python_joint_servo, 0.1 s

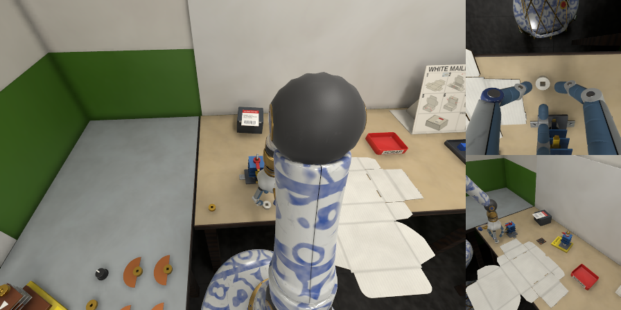R joints -8 14 -25 133 11 35 -73, 372 -86 50, 0 0 -100, 67 74 0, 42, tips 0 -29 147, 25 15 146, -25 15 146. Torso joints 488. Base. Head -15 47. Camera 17 131 692, 66 -17 -73, -26 -97 0
arm.servo_j([-0.137, 0.247, -0.441, 2.315, 0.184, 0.613, -1.278])
arm.gripper.move(0.042)
arm.move_thumb(0.000, -0.029, 0.147)
arm.move_index(0.025, 0.015, 0.146)
arm.move_middle(-0.025, 0.015, 0.146)
torso.move(0.488)
base.move(0.000, 0.000, 0.000)
head.move(-0.258, 0.822)

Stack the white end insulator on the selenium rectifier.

arm.servo_j([-0.129, 0.287, -0.438, 2.332, 0.226, 0.561, -1.319])
